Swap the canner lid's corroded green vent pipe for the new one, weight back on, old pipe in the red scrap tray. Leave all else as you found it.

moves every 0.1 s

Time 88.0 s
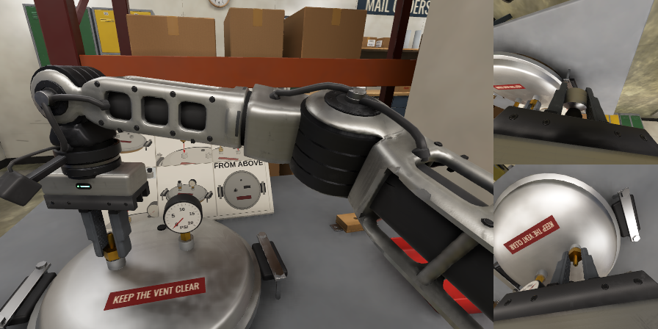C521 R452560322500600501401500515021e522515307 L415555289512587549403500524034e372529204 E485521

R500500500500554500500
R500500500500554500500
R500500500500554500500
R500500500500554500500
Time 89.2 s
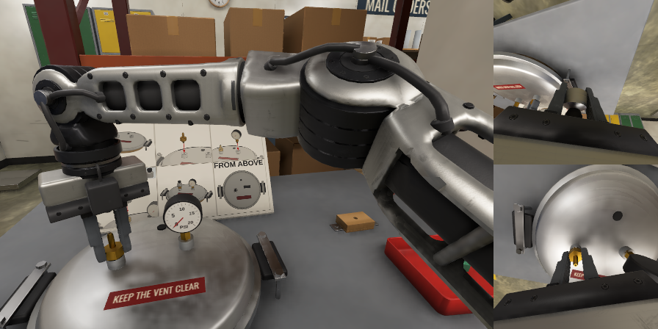C521 R452560322500600499584500555021e522506303 L415555289512587549403500524034e372529204 E485521

R500500501500554500500
R500500501500554500500
R500500501500554500500
R500500501500554500500
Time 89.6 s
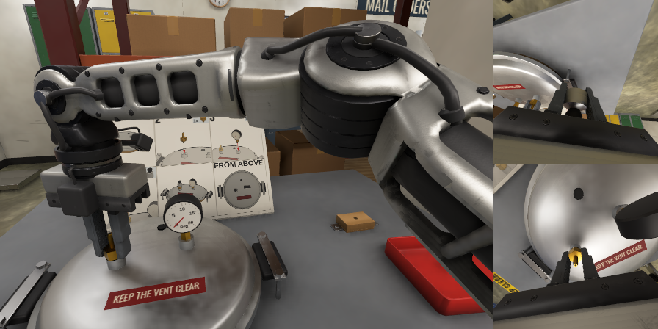C521 R452560322500600500598500478021e521503301 L415555289512587549403500524034e372529204 E485521

R500500501500554500500
R500500501500554500500e496490490
R500500501500554500500
R500500501500554500500
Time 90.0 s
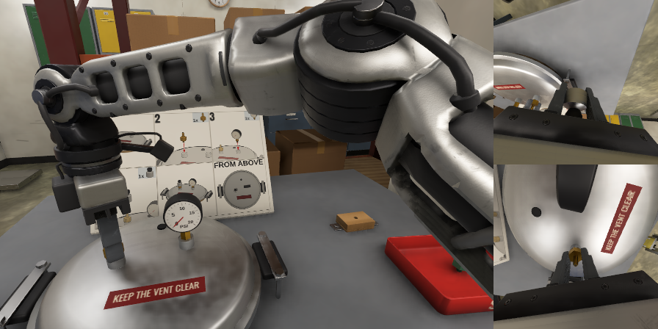C521 R452560322499600500552500415021e520499297 L415555289512587549403500524034e372529204 E485521

R500500501500554500500
R500500501500550500500
R500500500500532500500
hold
